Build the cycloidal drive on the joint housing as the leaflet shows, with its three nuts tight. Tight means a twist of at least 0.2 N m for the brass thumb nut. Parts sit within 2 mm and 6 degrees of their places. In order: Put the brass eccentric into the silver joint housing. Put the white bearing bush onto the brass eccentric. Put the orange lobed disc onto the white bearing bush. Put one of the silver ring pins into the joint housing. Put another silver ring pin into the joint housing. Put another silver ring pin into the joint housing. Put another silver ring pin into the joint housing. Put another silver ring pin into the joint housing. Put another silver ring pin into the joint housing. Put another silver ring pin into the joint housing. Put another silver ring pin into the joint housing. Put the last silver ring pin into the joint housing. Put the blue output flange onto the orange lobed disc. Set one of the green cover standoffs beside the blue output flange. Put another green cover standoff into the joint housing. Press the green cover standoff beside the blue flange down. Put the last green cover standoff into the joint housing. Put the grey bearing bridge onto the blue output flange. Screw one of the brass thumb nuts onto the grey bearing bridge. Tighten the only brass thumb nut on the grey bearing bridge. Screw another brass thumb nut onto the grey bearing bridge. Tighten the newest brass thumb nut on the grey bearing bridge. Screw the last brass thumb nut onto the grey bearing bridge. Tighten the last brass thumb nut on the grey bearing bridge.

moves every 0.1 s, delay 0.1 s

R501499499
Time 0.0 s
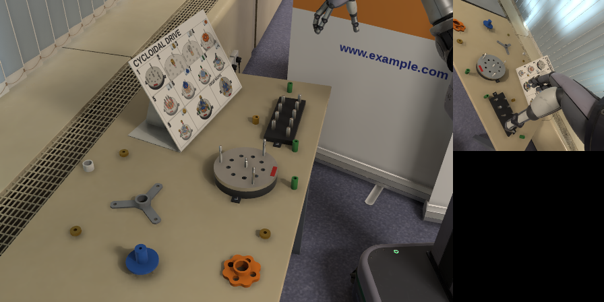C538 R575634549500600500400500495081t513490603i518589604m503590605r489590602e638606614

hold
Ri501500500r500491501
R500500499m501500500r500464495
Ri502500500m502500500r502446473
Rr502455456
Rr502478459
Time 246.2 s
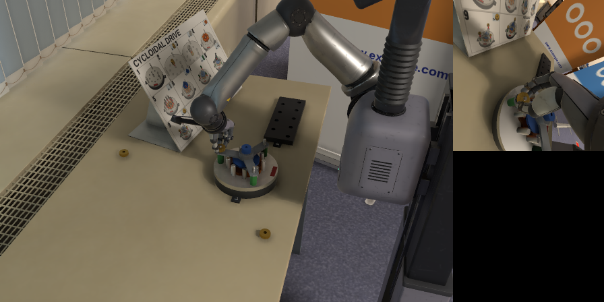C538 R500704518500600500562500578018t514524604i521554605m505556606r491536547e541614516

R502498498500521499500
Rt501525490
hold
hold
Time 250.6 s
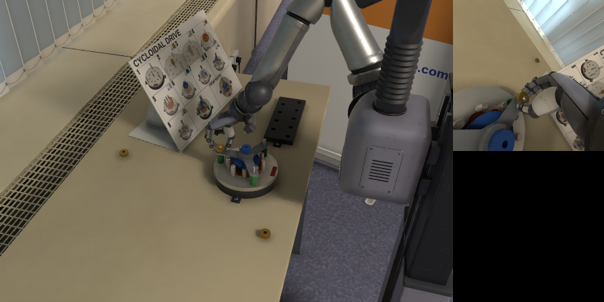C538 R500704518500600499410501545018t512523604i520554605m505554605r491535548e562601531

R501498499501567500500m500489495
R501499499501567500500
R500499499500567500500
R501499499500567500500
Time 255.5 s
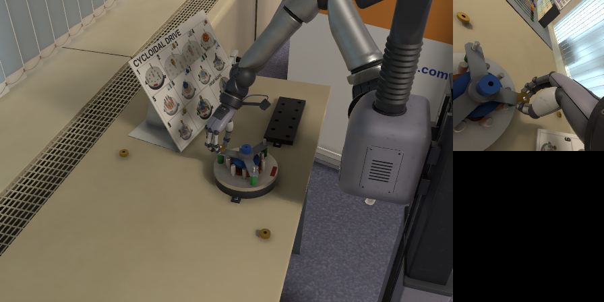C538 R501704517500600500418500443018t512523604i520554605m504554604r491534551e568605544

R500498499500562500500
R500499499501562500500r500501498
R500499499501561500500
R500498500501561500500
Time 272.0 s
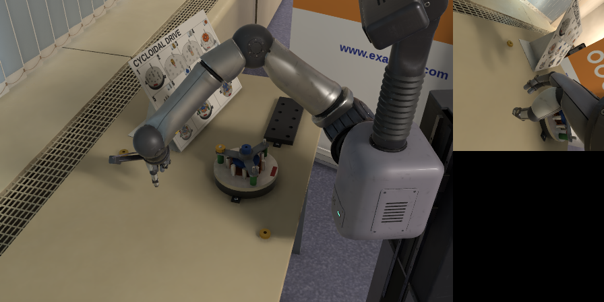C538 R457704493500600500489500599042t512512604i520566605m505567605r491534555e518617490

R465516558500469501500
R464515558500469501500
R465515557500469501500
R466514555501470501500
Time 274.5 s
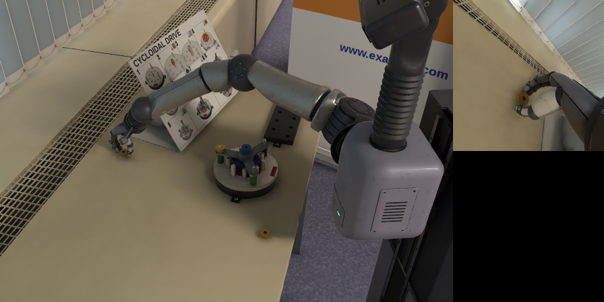C538 R429723537500600500420500560030t513518604i520561605m505561605r492534555e516646515

hold
R501499499t500503500i500496500m500496500
Rt500505500i500495500m500496500
Rt500501500i500495500m500496500
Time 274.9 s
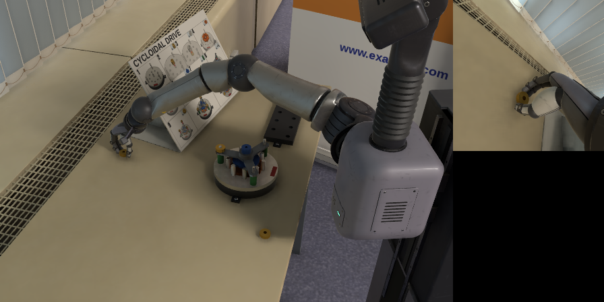C538 R429723537500600500420500560022t513521605i520556606m505556605r492534555e516646515

Ri500499500m501500500
Rt500505498i500498499m500499499
R501498499t501511497i499497498m500497498r500500497
R502491498500499500500t501511497i499496498
R504483495500498500500i499495499m500496499
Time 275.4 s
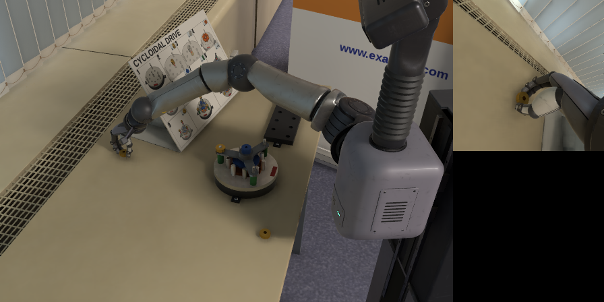C538 R429723537500600500420500560021t513522604i520556605m505556605r492534554e516646515

R511478488500494500500r500500498e511475506
R518477479500490500500r500500498
R526479470500485500500r500500498
R532480463500482500500
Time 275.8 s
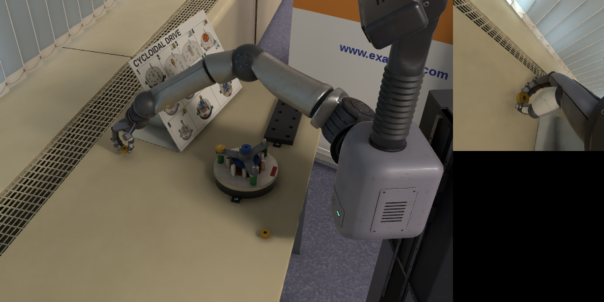C538 R434715531500600501414499551021t513523604i520556605m505556605r492534551e521636518

R535481458499480500500r500500498
R536481456499479499500
R537482455500478499500
R537482456500478499500r500501498
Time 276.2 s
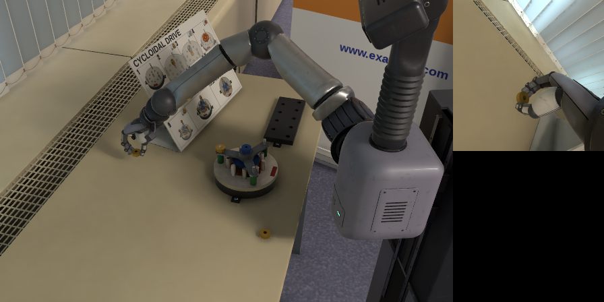C538 R445710518500600500405500530021t513523604i520556605m505556605r492534549e532625522

R537482456500478500500
R537482456500478500500
R537482455500478500500
R536482455500478499500r500501499
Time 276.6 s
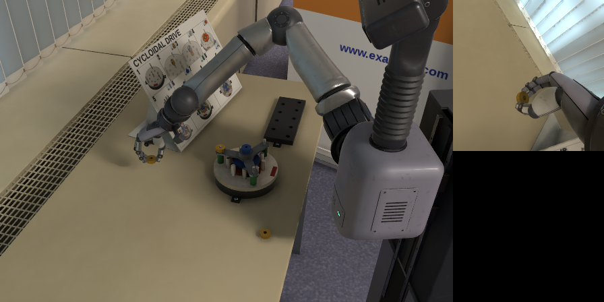C538 R458704503499600501400499504021t513523604i520556605m505556605r492535547e542619526

R536482456500478499500
R535483458500479499500
R532484462500481500500
R527486466500483500500
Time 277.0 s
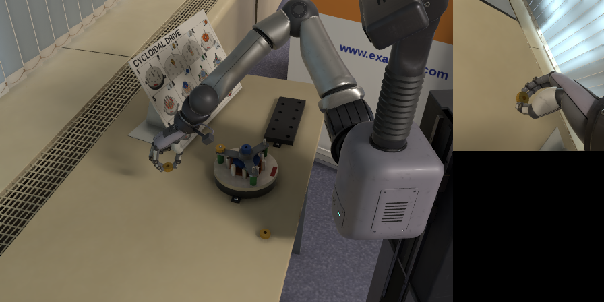C538 R471697488499600501403500477020t513523604i520556605m505556605r492536547e550616527

R521489473500486499500
R516492479500490499500
R510495487499494499500
hold
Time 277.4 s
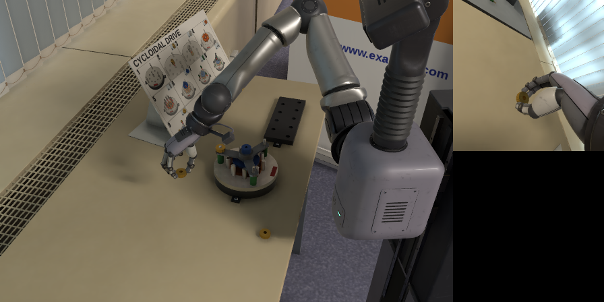C538 R478694479500600501407500462020t513523604i520556605m505556605r492536547e553615528

hold
hold
hold
hold
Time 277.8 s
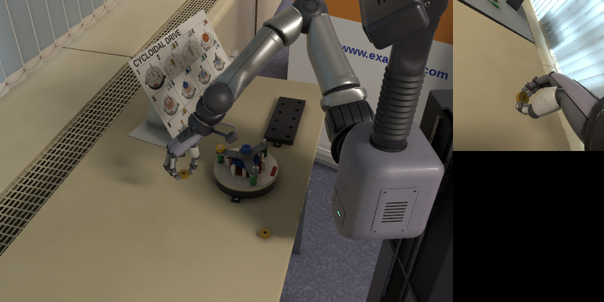C538 R479694478500600500408500461020t513523604i520556605m505556605r492536547e553615528

R500500499
hold
hold
R500500499
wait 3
B498501496
B492506484
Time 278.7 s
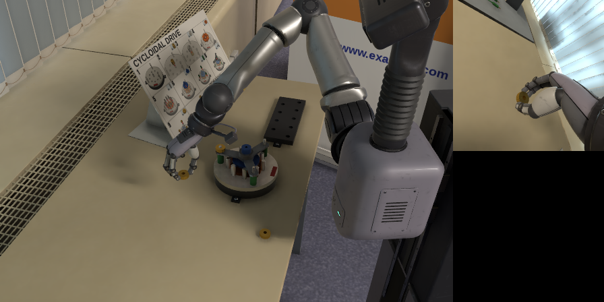C538 R479694479500600500408500461020t513523604i520556605m505556605r492536547e553615528

B484512467
B476517451
B471521440
B468524435
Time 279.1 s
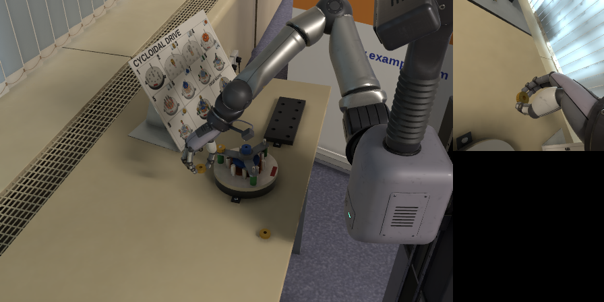C538 R499694489500600500403500477020t513523604i520556605m505556605r492536547e576615526

B469524435
B472521441
B477517451
B483512465
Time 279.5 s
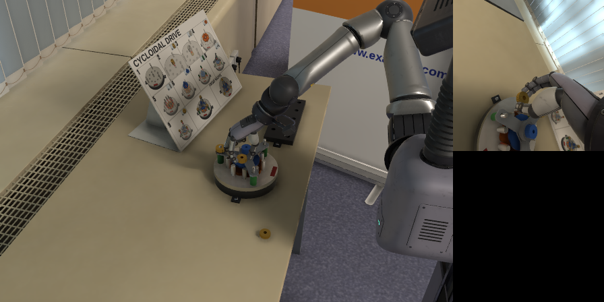C538 R519693494500600500400500492020t513523604i520556605m505556605r492536547e604615519

B492506482
Rt501508498i499494498m500495498
hold
hold
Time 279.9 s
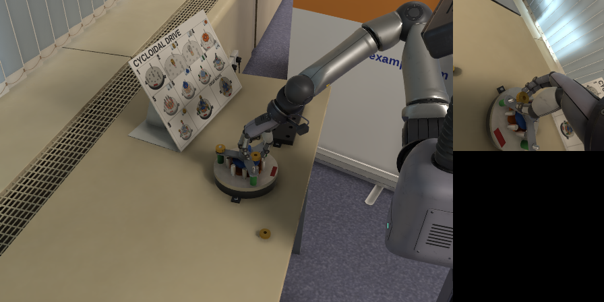C538 R522694496500600500400500495020t513523604i520555605m505555605r492536547e609615517

hold
hold
hold
hold
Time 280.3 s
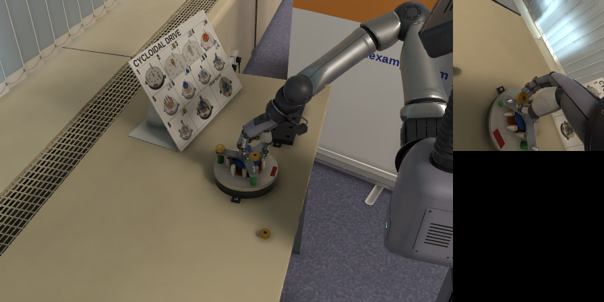C538 R522694496500600500400500495020t513522604i520555605m505555605r492536547e609615517

R499507498
R499513496
R499512496
hold
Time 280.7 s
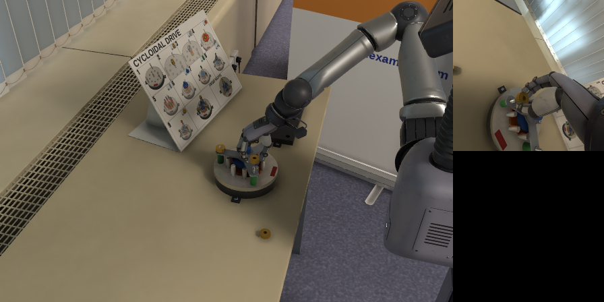C538 R522697495500600500400500495020t513522604i520555605m505555605r492536547e606615517

hold
hold
R500501500
R499503500
R499505500
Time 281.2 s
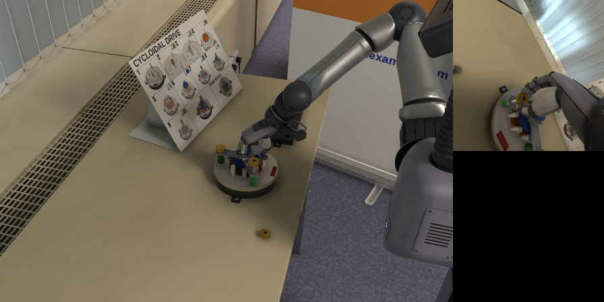C538 R522698495500600500400500495020t513522604i520555605m505555605r492536547e606615517

R499506500i500496499
R500506499
R500506499
hold
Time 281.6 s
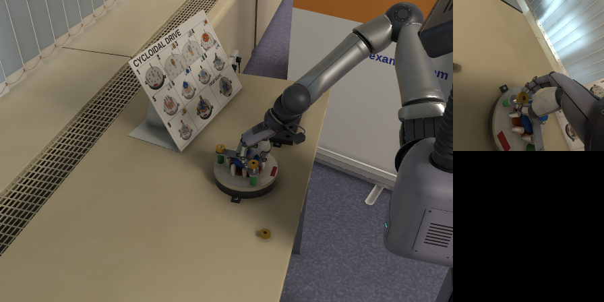C538 R522700495500600500400500495020t513522604i520555605m505555605r492536547e605616518

hold
R500500499
hold
hold
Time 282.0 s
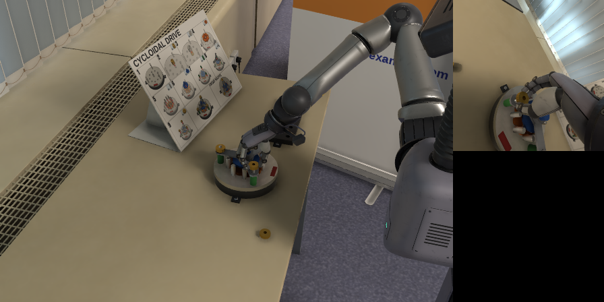C538 R522701495500600500400500495020t513522604i520555605m505555605r492536547e604617518

R500502499t501512497i499494498m499495498r500500501
R500505498t502522493i498489497m499490496
R501507498501500500500t503531487i497485495m499486494
R501507498501503500500i497484495m500486494
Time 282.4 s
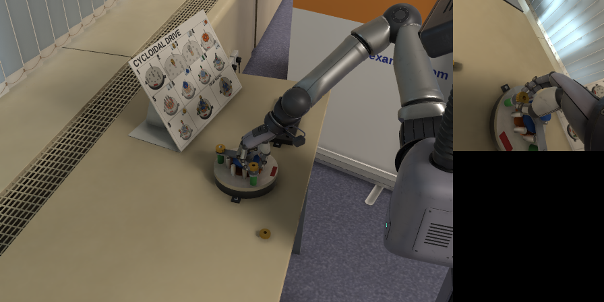C538 R522703495500600500400500495018t513524604i520555605m504554604r492536547e604617518

R501505498501519499500t503531487i498483494m500485494e500522514
R500502499500539500500i498483494e493523513
R500501500500555500500m500485493r500500499
R500501500500564501500t505529487i497485494m500485493
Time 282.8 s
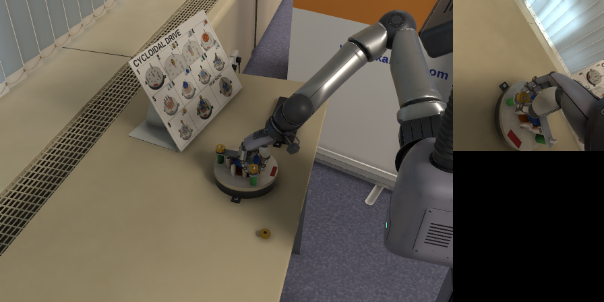C538 R522703495501600500405501532018t512524604i521554605m504555605r492536547e601623521

R499501499501567501500
R500501500501568501500t505528488i497486495m500487494e443488470
R500501500501568500500
R500501500500568500500
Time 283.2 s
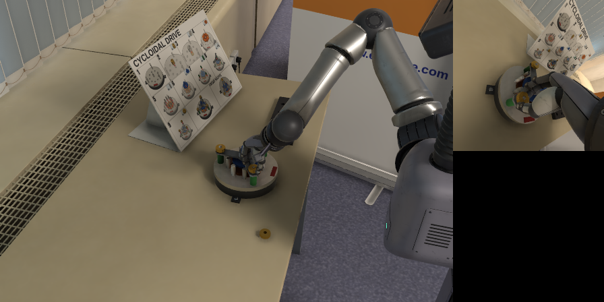C538 R522703495500600500460500592018t513523604i521554605m505554604r492536547e582618512

R500501499500568499500m499488495
R500501499500568499500
R500501499501568499500
R501501499501567499500
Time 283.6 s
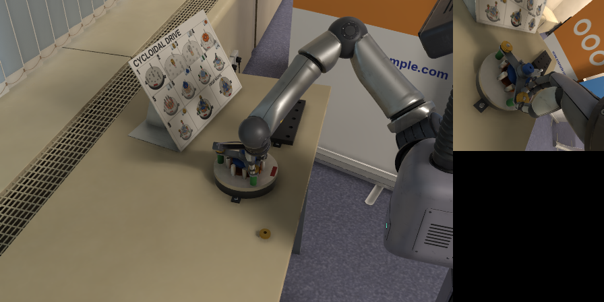C538 R522703495500600500550500586018t513523604i520554605m504554604r492536547e568620504

R501501499500567500500
R501501499500568500500
R501501499500568500500
R501501499500568499500
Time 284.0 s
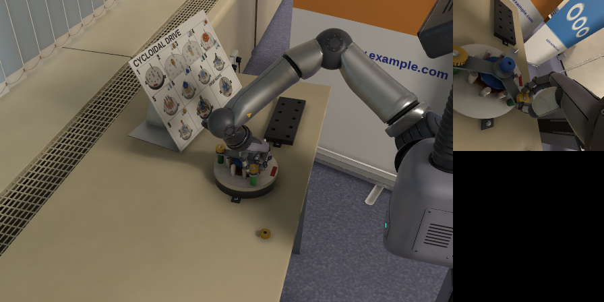C538 R522703495499600500595501531018t513524604i521554605m504554604r492536547e563626503

R501501499499568499500e506517518
R501501499499568500500
R501501499499568500500e523513529
R501501499500568500500e534517536
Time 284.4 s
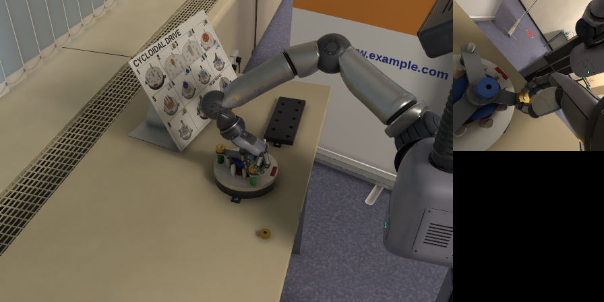C538 R522704495499600500587501450018t513524604i521554605m504554604r492536547e567631510

R501501499499568500500e543521540
R501500499499568500500
R500500499499552500500
R500500498499529499500
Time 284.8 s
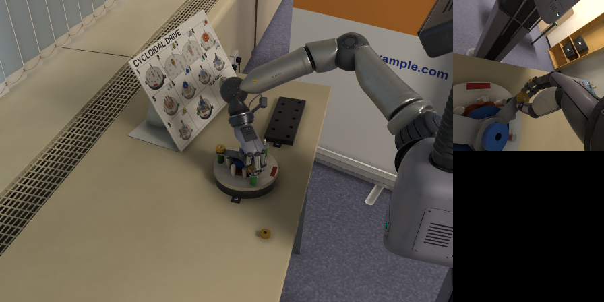C538 R522703495499600500526501403018t513524604i521554605m504554604r492536547e582636522

hold
hold
hold
R501500498500497501500t502519494i498490497m501492497
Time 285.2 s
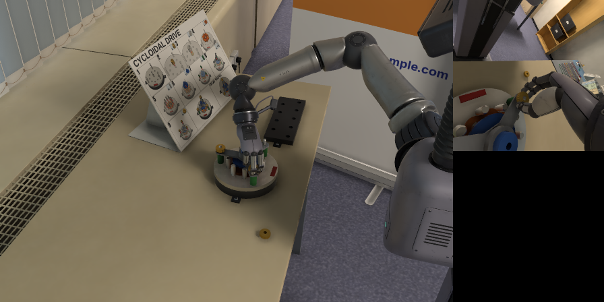C538 R522703495500600500517500402018t513524604i521554605m504554604r492536547e584636523

R501500499500491500500t500505499i499498499m500498499
R501501499500473500500t500499500i500501500m500501500
R500501499500454500500t500498500i500502500m500502500
R500501499500440500500t500497500i500503500m500503500
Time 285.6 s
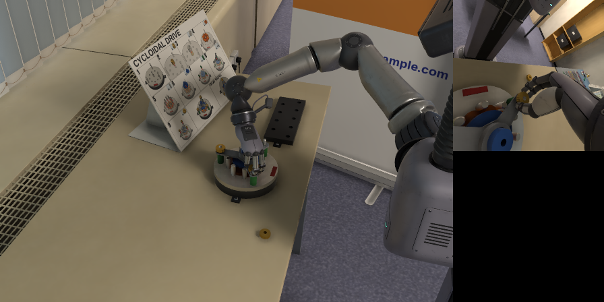C538 R522704495499600500553500415023t513521605i521556605m504557605r492536547e578636520

R500500498500435500500t500494500i500505500m500505500r500500501
R500499498500435500500t500494500i500507500m501507500r500499504
R500499498500435500500t500496500i500504500m501505500r500498505
R500498498500435500500r500498506
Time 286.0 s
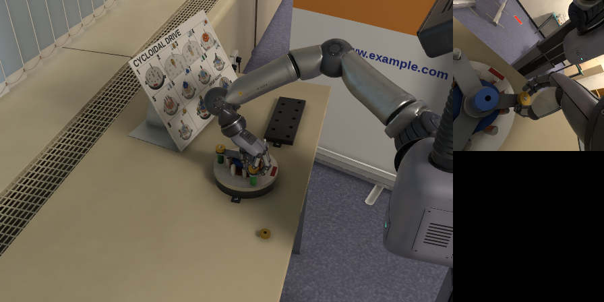C538 R522704495499600499595500470034t513516605i520562605m504562605r492535550e567636512

R500499499501435499500m501500501r500499505
R500498498501435500500r500500504e496483487
R500498498501435500500
R501499499500435500500
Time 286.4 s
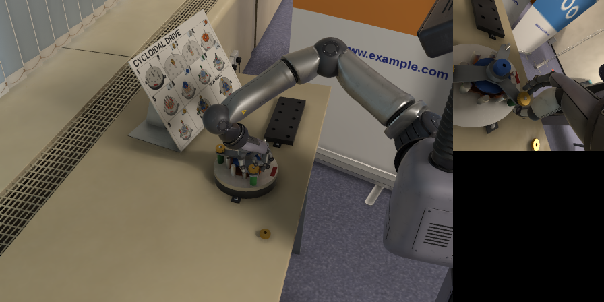C538 R522704495500600500587500549035t513515604i520562605m505563606r492534555e564631507

R501499499500435500500
R501499499500435500500
R501499499500435500500
R501499498501436500500
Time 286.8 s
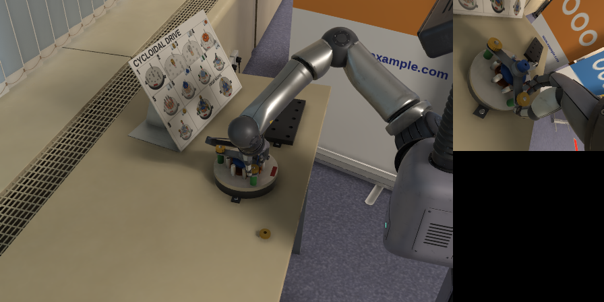C538 R522704495500600499525501597034t513515605i520562605m505563606r492534555e571626510

R501499499501436500500
R500499498500435500500
R500499499500435500500
R500499499500435500500
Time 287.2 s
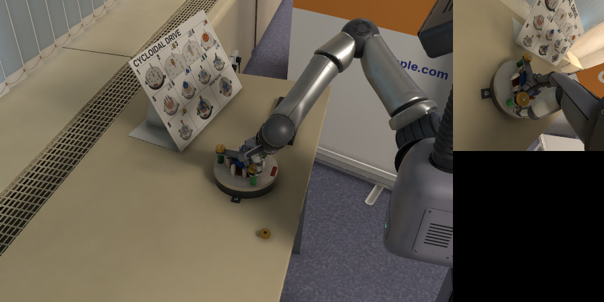C538 R522704495501600500447501585034t513515605i520562605m505563606r492534555e586626519

R501499499500435500500t500504500i499496500m500495500
R501500498500436500500t500511500i499490500m500494500
R500500498500439501500
R499498499500453501500t500505500i500496500m500494500
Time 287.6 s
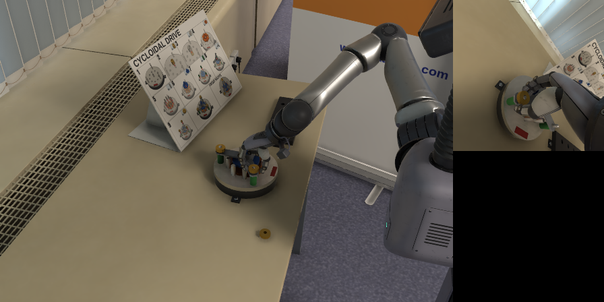C538 R522704495501600500402501522022t513523605i520557606m505558606r492534555e605634527

R499497499500471501500t500503499m500497499e515503502
R500498499501501500500t501516495i499492498m500492497r500500499
R500499499501528500500t501524491i498488496m500489495r500500497
R500498499501548500500
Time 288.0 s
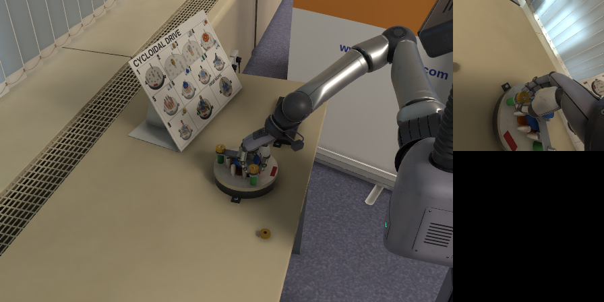C538 R522704495501600500401501512019t513524604i520556605m505556606r492534554e607633527

R499498499500559501500t502524490i498486495m499487494
R499498500500565501500t503527489i498485495m499485494r500500498
R499498500501567501500t504530487i498483495m499484493r500500498
R499498500501568501500t504532485i497483494r500500498
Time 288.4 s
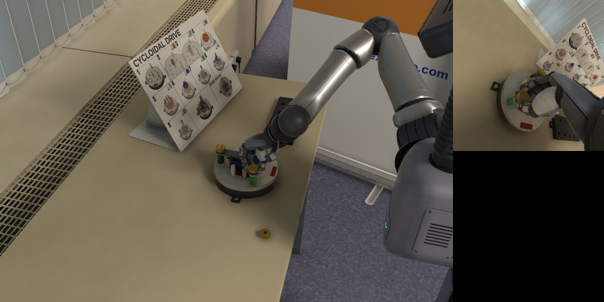C538 R522704495501600500436501577018t513524604i520555605m505555605r492534551e589624519

R500498499501568501500t503531486i497485495r500500498e448494470
R500498499501568500500t503529487i497487495m500488494r500500498
R501498500500568500500t503526489i498488496m500489495r500501498
R501498500500568500500t503524490i499489496r500501498
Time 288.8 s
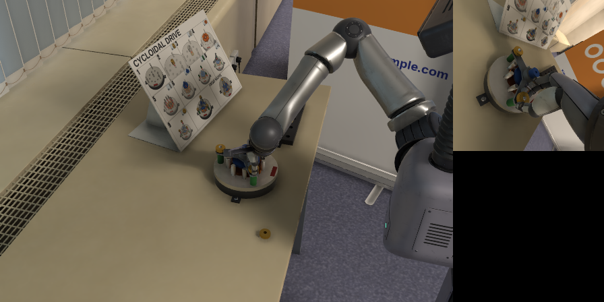C538 R522704495500600500515500599018t512523604i520554605m505555605r492534549e572623509

R501498499500567500500t503523492m500490496
R501498499500567500500i498490497r500501499
R501498499500568500500r500501499
R501498499500568500500
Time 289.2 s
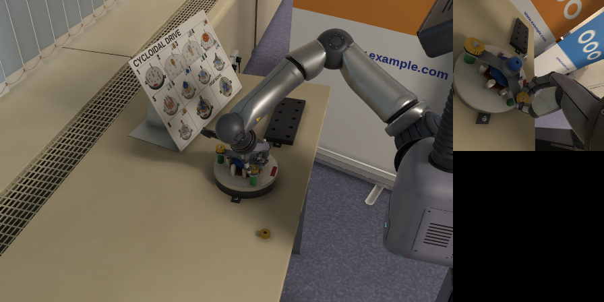C538 R522704495500600500584500555019t512523604i520554605m505555605r492536547e564628505

R501498499500567500500
R501498499500567500500
R501498499500567500500e514514520
R501498499500567500500
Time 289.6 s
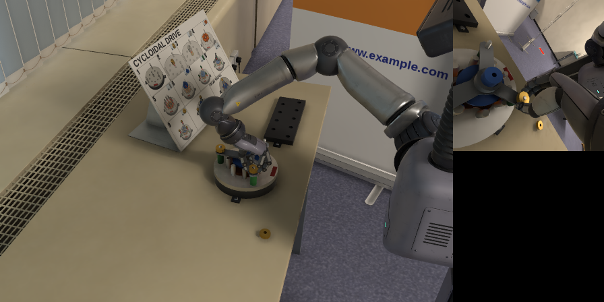C538 R522704495500600500597500475019t512524604i520555605m505555605r492536547e565633509

R501498499500567500500t503517494i499492497m500493497
R501498499500567500500t503519494i499491497m500492497e538509531
R501498499500567500500t503521492i498490496m499491496
R501498499500557500500t504526490i498487496m499488495e543507526
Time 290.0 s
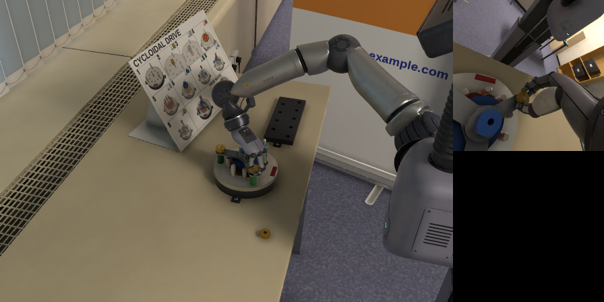C538 R522704495500600500546500411019t513524604i521555605m505555605r492536547e578636520

R501498498500535500500t504528488i497486495m499487494
Rt505531486i497484494m500485493
Rt505529488i497485495m500486494
Rt504526490i498487496m500488495
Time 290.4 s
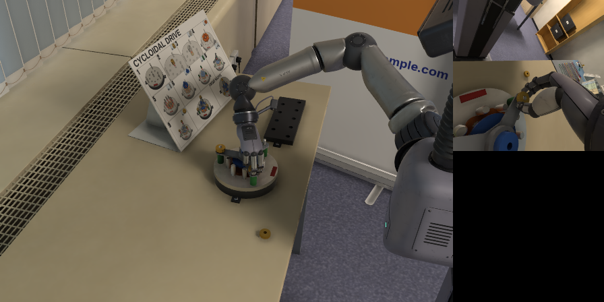C538 R522704495500600500517500401018t513524604i520555605m505555605r492536547e584637523

Rt503522492i499489496m500491496
R501498499500499500500t501513496i499494498m500495498
R501498499500496500500t500501500i500499500m500499500
R501498499500484500500t500499500i499501500m500501500
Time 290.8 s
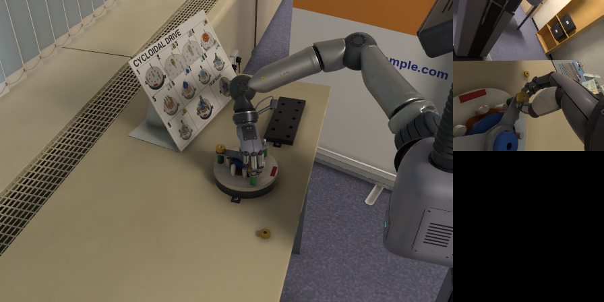C538 R522704495500600500519500402020t513523605i520556605m505555605r492536547e584637523

R501498499500464501500t500498500i500502500m500502500
R500499499500447500500t500497500i499504500m500504500
R500500498500438500500t499493500i500507500m500506500r500499502
R500500498500436500500r500499504
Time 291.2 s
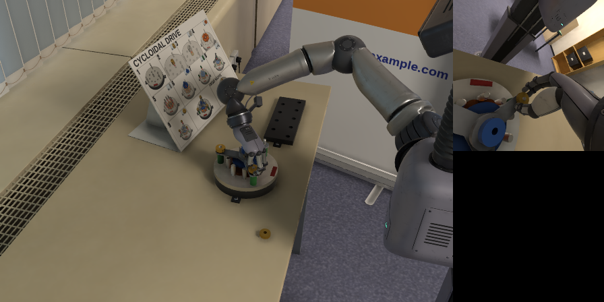C538 R522703495499600499567500426028t513519605i519560605m505559606r492536547e573637517

R500499498500435500500t499496500i500503500m501503500r500498505
R500499499501435500500t500499500r500498505
R500499499501435500500r500499504
R500499499501435500500t500501500r500500503e492483484
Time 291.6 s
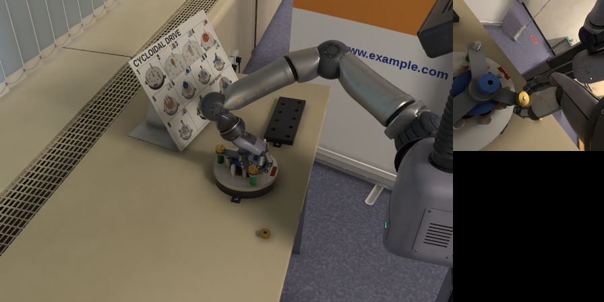C538 R522704495500600499600500498035t513515605i520563605m505562606r492533553e565635510

R501498499501435500500
R501498498501435500500
R501499498500435499500r500500501
R500499499500435499500
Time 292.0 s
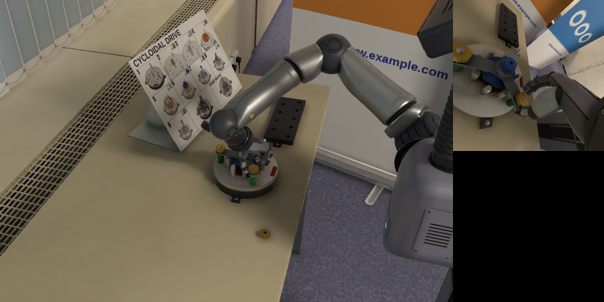C538 R522703495500600500570500571034t513516605i519563605m506562606r492534555e566629508

R500499499500435500500
R501499499500436500500
R501499499500436500500
R501499499500435500500
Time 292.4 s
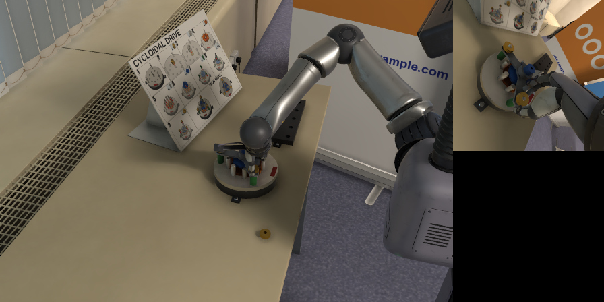C538 R522703495501600500487500599034t513516605i519563605m506562606r492534555e575625513

R500499498500435500500
R501499498500435500500
R501499498500435501500
R501499499500435501500t500506500i500492500m500494500
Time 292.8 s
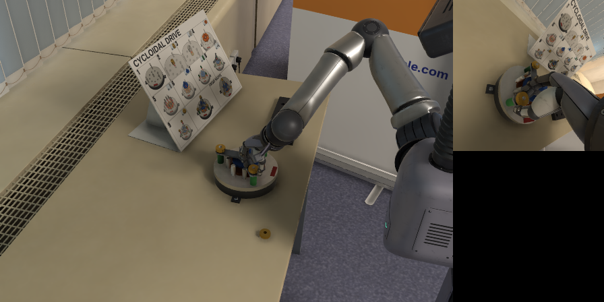C538 R522703495501600500426501567034t513516605i519563605m506562606r492534555e594629523

R500499499500436501500i500489500
R500499499501444501500t500506500i500494500m500494500
R499500499501460501500t500505500i500500499m500494500
R500500499500483500500t500503499i500501499m500499499e507499500
